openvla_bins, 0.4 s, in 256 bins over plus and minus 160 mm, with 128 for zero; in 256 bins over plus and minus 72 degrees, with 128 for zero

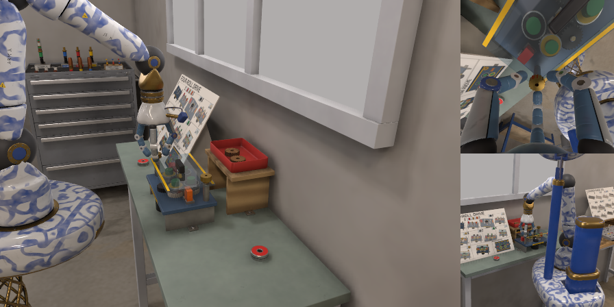R -206 -1 1000, -1 93 38, -80 21 -56, 38, tips 0 -27 147, 23 13 147, -23 14 147. Base. Camera 502, 2 -93 -37

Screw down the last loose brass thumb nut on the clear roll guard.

127 92 113 129 106 119 118 128 116 128 139 135 128 117 134 128 128 128 128
